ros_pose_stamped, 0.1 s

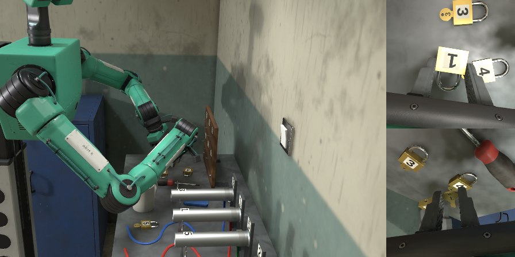R 511 100 906, -17 52 -84, -65 -70 -30, 21. L 479 207 890, 40 2 -92, -32 -93 -16, 39. Base. Camera 523 -1419 1622, 3 94 -35, 100 -2 4
right_pose: {position: {x: 0.5110, y: 0.0997, z: 0.9063}, orientation: {x: -0.905, y: 0.319, z: 0.173, w: 0.224}}
right_gripper: {position: 0.0207}
left_pose: {position: {x: 0.4786, y: 0.2066, z: 0.8899}, orientation: {x: -0.963, y: 0.176, z: -0.200, w: 0.045}}
left_gripper: {position: 0.0392}
base: {forward: 0.0000, left: 0.0000, turn_left: 0.000}

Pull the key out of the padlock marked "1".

right_pose: {position: {x: 0.5111, y: 0.0997, z: 0.9063}, orientation: {x: -0.905, y: 0.319, z: 0.173, w: 0.224}}
right_gripper: {position: 0.0004}
left_pose: {position: {x: 0.4953, y: 0.2519, z: 0.8729}, orientation: {x: -0.982, y: -0.008, z: -0.188, w: 0.032}}
left_gripper: {position: 0.0000}
base: {forward: 0.0001, left: -0.0001, turn_left: 0.000}
